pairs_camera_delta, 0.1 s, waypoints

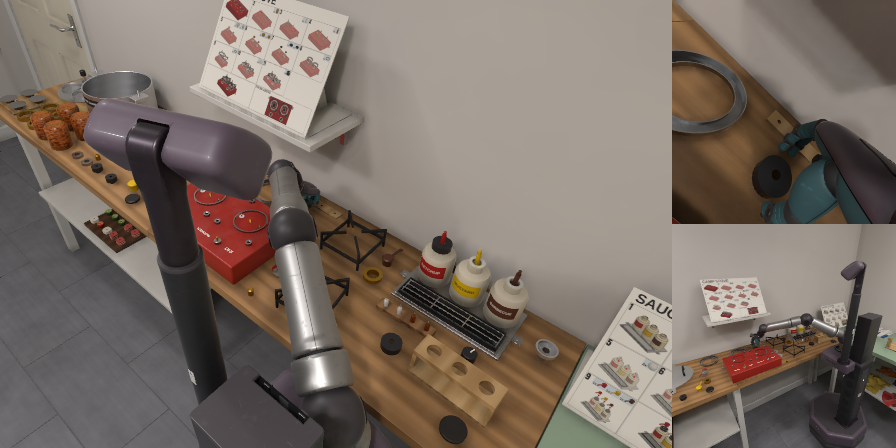R -110 -44 1445, -5 76 65, 50 -54 67, 64, tips 15 8 124, 24 86 125, 7 86 126, -10 40 66, -22 39 59. Base. Camera 942, 5 -76 -65

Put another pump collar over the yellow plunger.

position x=-2 y=+10 z=+9 rotation rx=+0.1 ry=+0.1 rz=+0.0 grip=-6 thumb thumb_x=+0 thumb_y=+6 thumb_z=+0 index index_x=+0 index_y=-5 index_z=+0 middle middle_x=+0 middle_y=-5 middle_z=+0 ring ring_x=+0 ring_y=+1 ring_z=-1 little little_x=+0 little_y=+0 little_z=+0 | base forward=+0 left=-1 turn_left=+0.0
